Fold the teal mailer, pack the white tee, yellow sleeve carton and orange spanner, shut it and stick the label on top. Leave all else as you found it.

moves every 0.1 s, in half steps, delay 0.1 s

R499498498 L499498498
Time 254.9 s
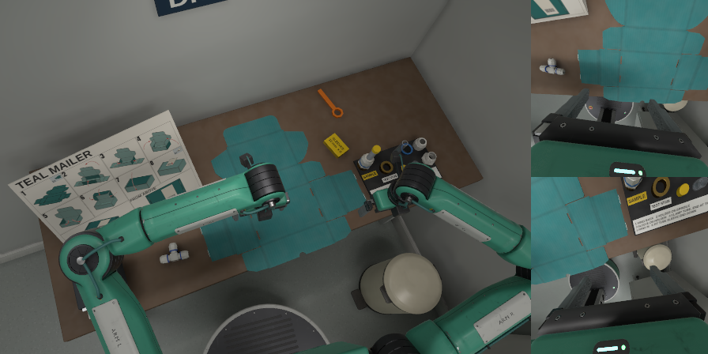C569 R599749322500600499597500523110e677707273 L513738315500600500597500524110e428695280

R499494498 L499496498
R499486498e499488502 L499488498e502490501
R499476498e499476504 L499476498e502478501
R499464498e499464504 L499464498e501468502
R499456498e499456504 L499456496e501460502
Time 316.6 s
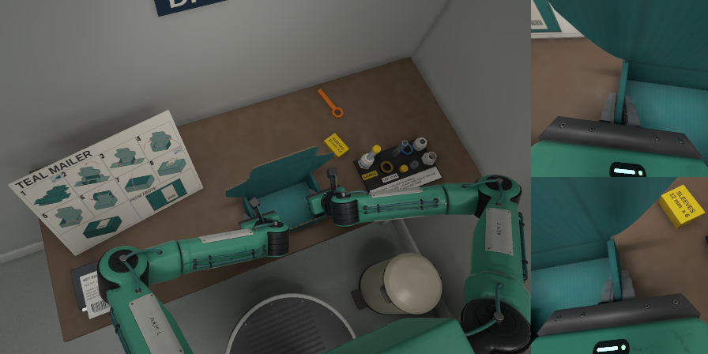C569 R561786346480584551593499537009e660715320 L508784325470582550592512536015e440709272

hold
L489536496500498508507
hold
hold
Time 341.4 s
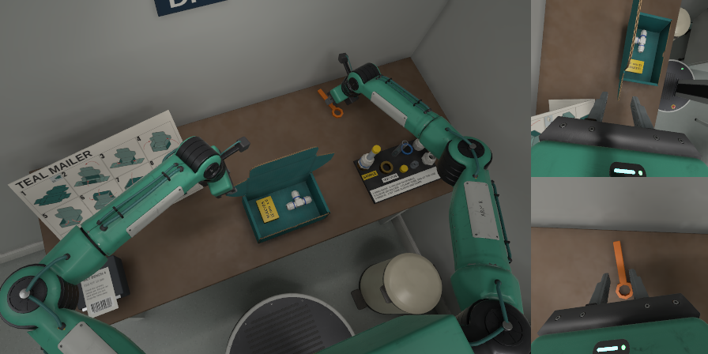C569 R581780429483595526583500556036e634698337 L494733334528595511536500407043e417674258

R502540499
R503544497
R499532498
R501516498
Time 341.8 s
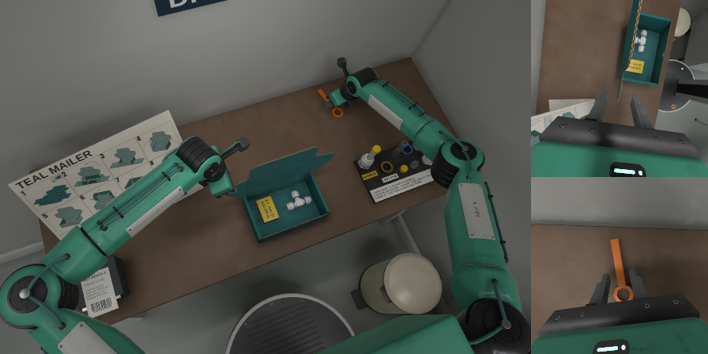C569 R582787429483595525583500556036e631702336 L494733334528595511536500407043e417674258

hold
hold
R501498496500500500493
hold
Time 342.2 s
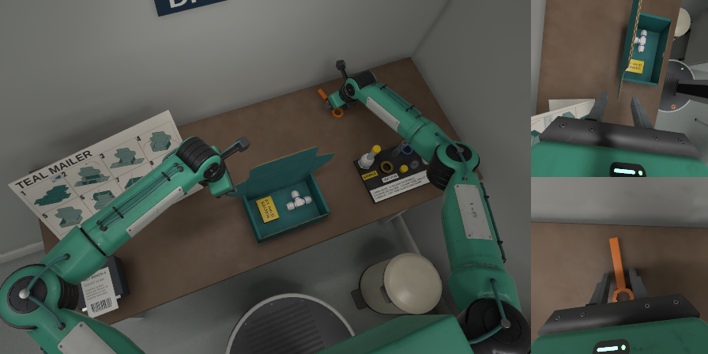C569 R582789429483595526583500556036e629704336 L494733334528595511536500407043e417674258

hold
R499498496500500500493
hold
R499498496499500502493
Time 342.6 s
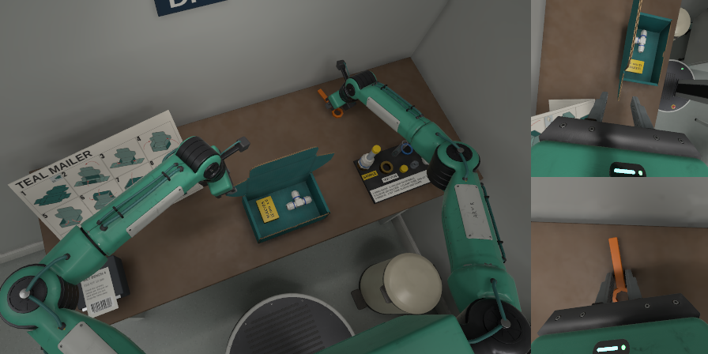C569 R582789429483595526583500556022e630704336 L494733334528595511536500407043e417674258

hold
R499498496500500500494
hold
R499498496500500500494
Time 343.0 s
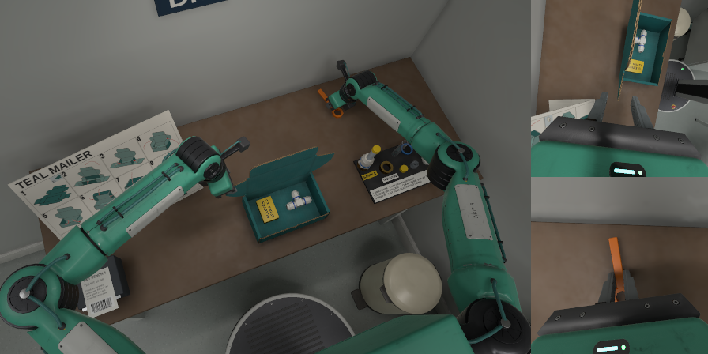C569 R582789429483595526583500556015e630704336 L494733334528595511536500407043e417674258

R499494498
R499476498
R499456498
R501442496
R501444496
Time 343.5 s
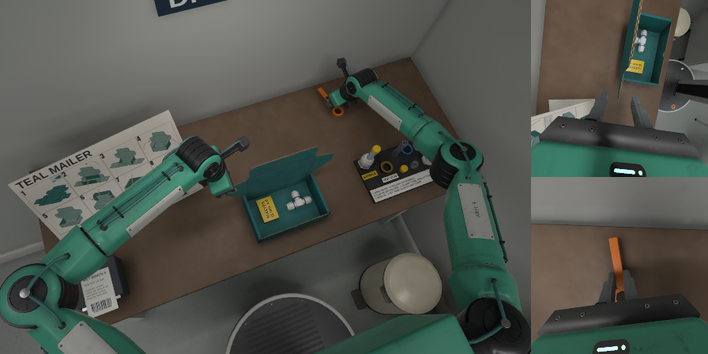C569 R581785429482595526583500556015e632702336 L494733334528595511536500407043e417674258

R501464498
R501486498
hold
hold
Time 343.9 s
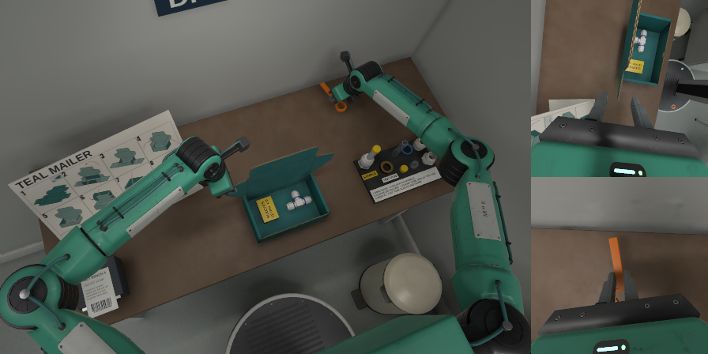C569 R582778429482595526583500556015e635699336 L494733334528595511536500407043e417674258

hold
hold
R501494496
R503494497
hold
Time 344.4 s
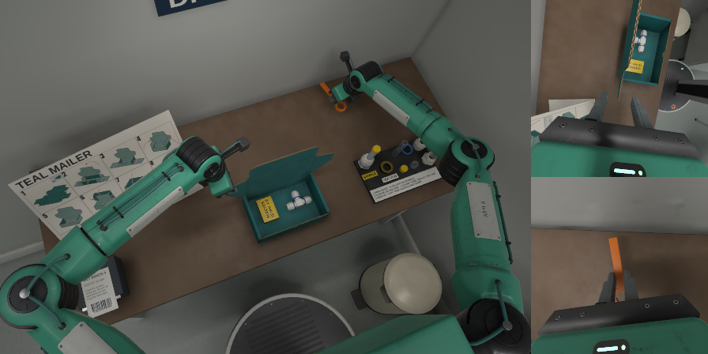C569 R582778429482595526583500556015e635698336 L494733334528595511536500407043e417674258

hold
R499496498
hold
R495480482500496500500e508484502
R489446448500486500500
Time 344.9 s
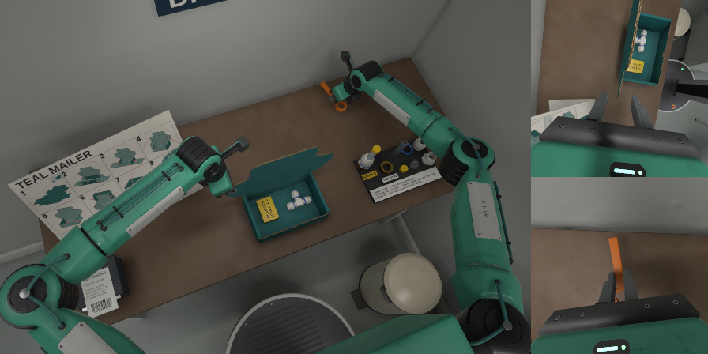C569 R582778429482595525583500556015e635698336 L494733334528595511536500407043e417674258

R485416420500476500500
R482406409500468500500
R480408408500464500500
R479410410500464500500e551458484
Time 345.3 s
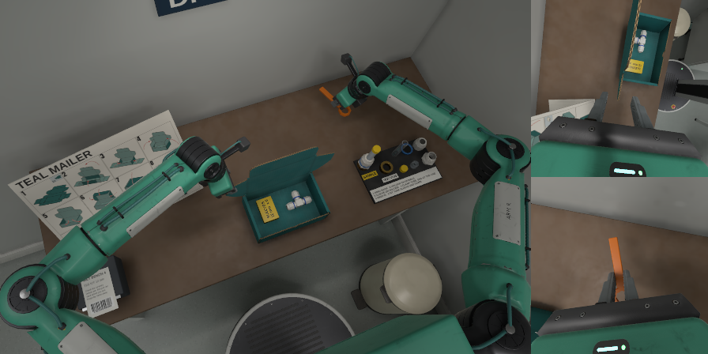C569 R579762413478595523571500570015e649690334 L494733334528595511536500407043e417674258

R479410410500464500500
R478408409498464499500
R476408407498464499500
R476410407498464499500
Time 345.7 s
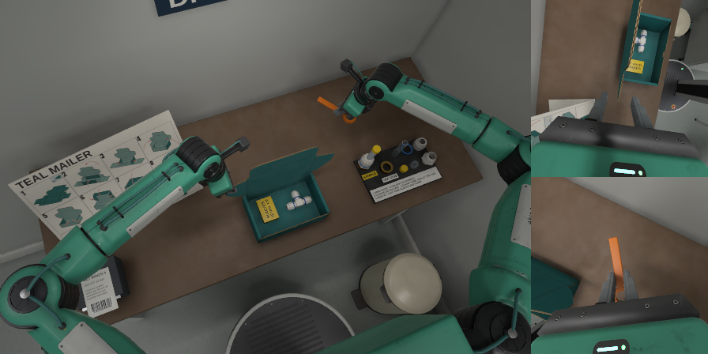C569 R574744395473595516552500586015e660681330 L494733334528595511536500407043e417674258

R476412407500464500500
R474412408500464500500e514468494
R472414408500464500500e507470496
R469418405498464499500e500470500 Le503500505
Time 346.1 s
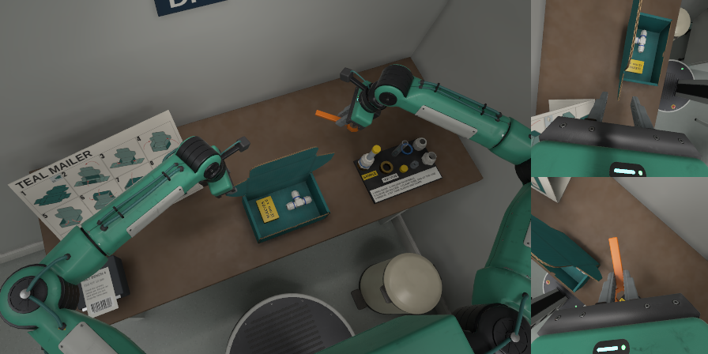C569 R569726377470595510529500596015e666675327 L494733334528595511536500407043e417674258

R468428398498464499500
R466444393500464500500
R464476393500464500500
R461514394500462500500
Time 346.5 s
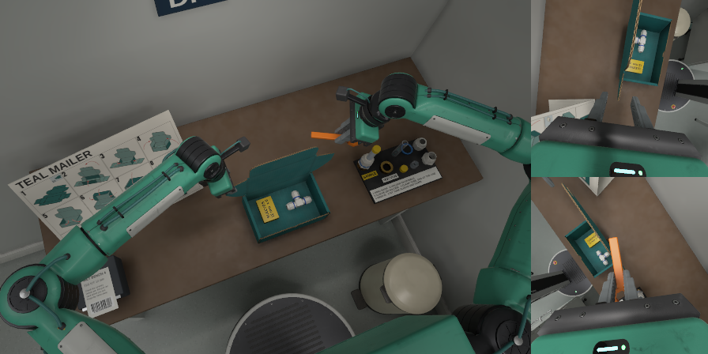C569 R562713356469595502504499600015e667670326 L494733334528595511536500407043e417674258

R462552405498464499500e477518514
R462580419498464499500e474528517
R464596433500466500500e469540518 Le501506504
R464604441500470500500e465548519 Le504496501
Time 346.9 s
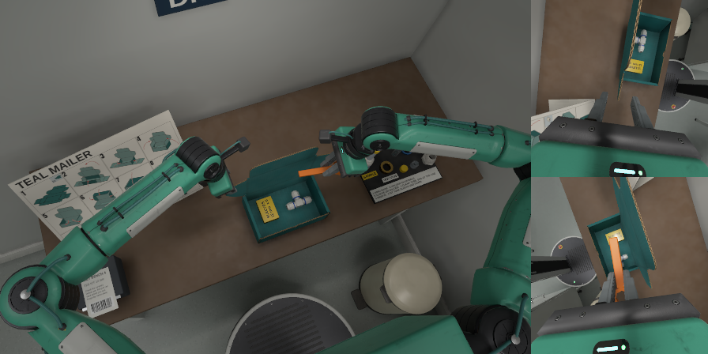C569 R554726338470595493478500598015e663673328 L494733334528595511536500407043e417674258

R464608447500478500500e463552518
R464608453499486502500e457552516
R465610458
R468612461
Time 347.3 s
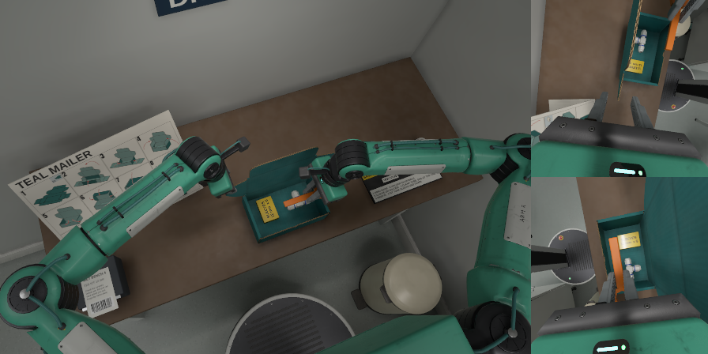C569 R547748328471595489464500593015e656683332 L494733334528595511536500407043e417674258

R476592468
R488548484
hold
R501498498
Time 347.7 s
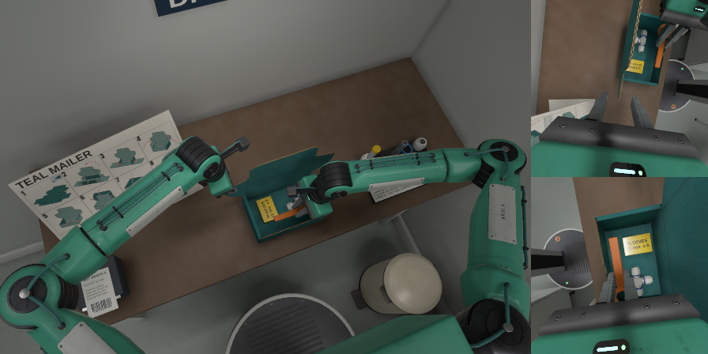C569 R543764323471595489464500593015e650693333 L494733334528595511536500407043e417674258

hold
R499516498
R498554499
R498586499e484538497
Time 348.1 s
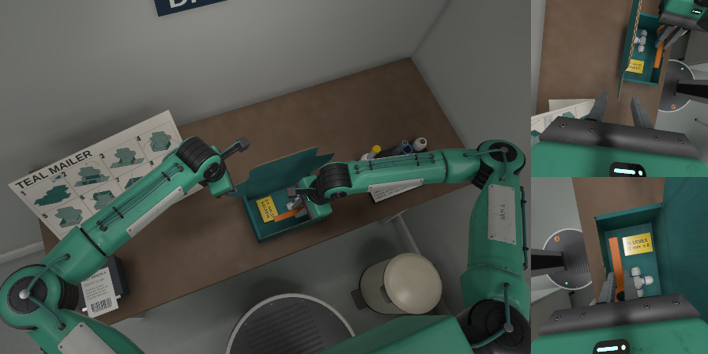C569 R543766323471595489464500593015e649694333 L494733334528595511536500407043e417674258

R500594500e482538497
R501580498e485536495
R499558496
R499534498500500500514
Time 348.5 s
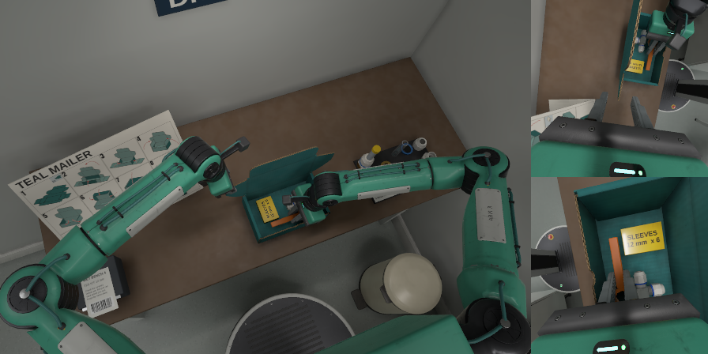C569 R543784323471595489464500593015e646702332 L494733334528595511536500407043e417674258

R501514498
hold
hold
hold
hold
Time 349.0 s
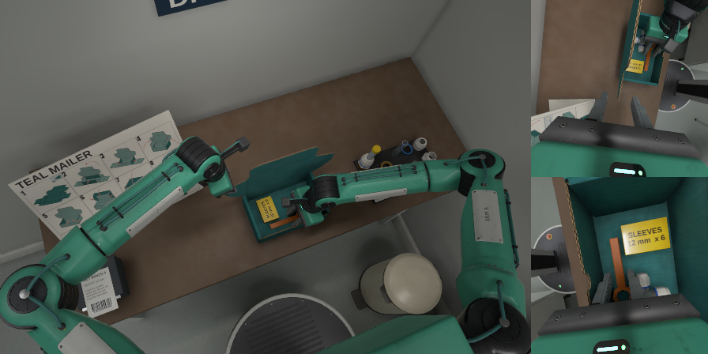C569 R543788323471595488464500593029e646704331 L494733334528595511536500407043e417674258

hold
hold
R500500500
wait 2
R501498498
hold
R501492498
R501452498
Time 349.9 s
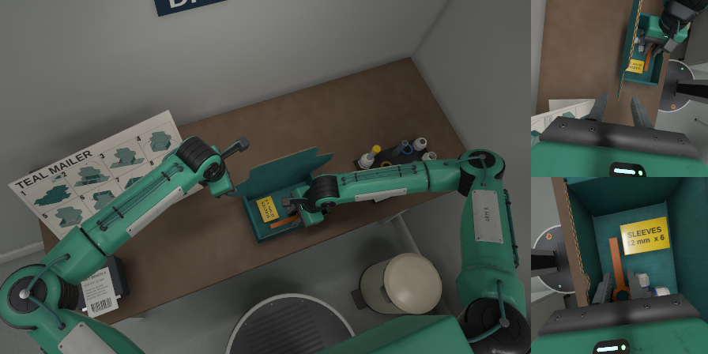C569 R543788324471595488464500593029e646704331 L494733334528595511536500407043e417674258

R502406499
R508380500
R516378503500500500505e528438504
R538388514e544436494
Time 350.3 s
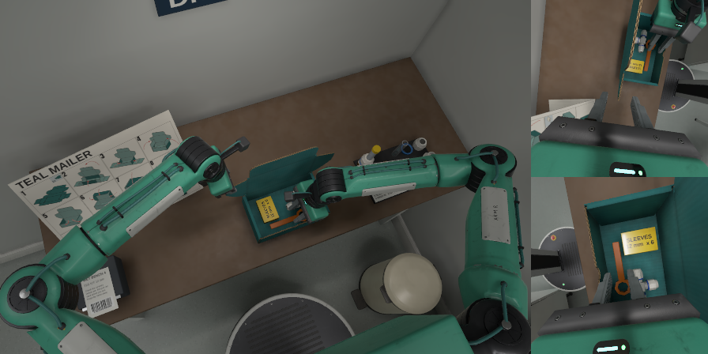C569 R543772324471595489464500593029e649697332 L494733334528595511536500407043e417674258

R561398527500498500504
R574406539
R578412547501500498504
R574420558
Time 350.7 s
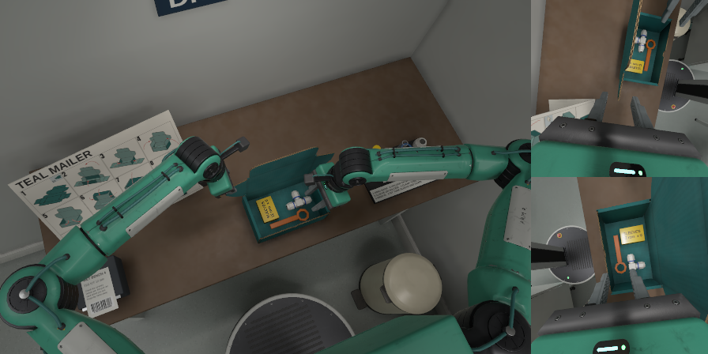C569 R554750329471595489464500593038e661685329 L494733334528595511536500407043e417674258

R569426569
R560436583
R547448594e511480493
R508476597500500500500
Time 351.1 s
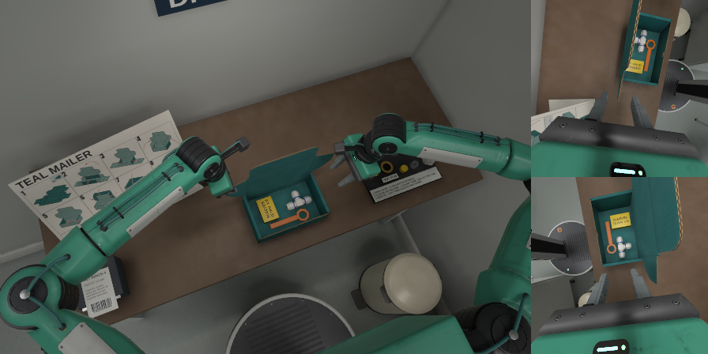C569 R568735343471595489464500593042e672678322 L494733334528595511536500407043e417674258

R472504590500500500503
R466516557
Re476498516
hold
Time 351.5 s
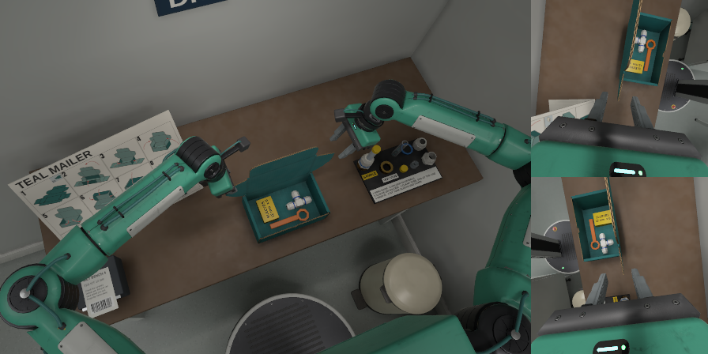C569 R567734361471595488464501593045e666678326 L494733334528595511536500407043e417673258

hold
hold
R498500499
hold
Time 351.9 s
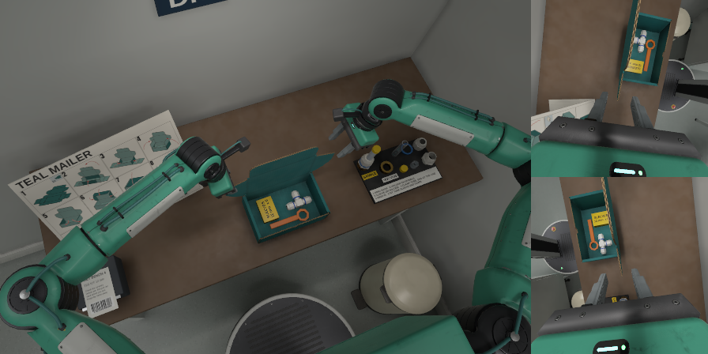C569 R567734361471595489464500593045e666677327 L494733334528595511536500407043e417673258

hold
hold
hold
hold
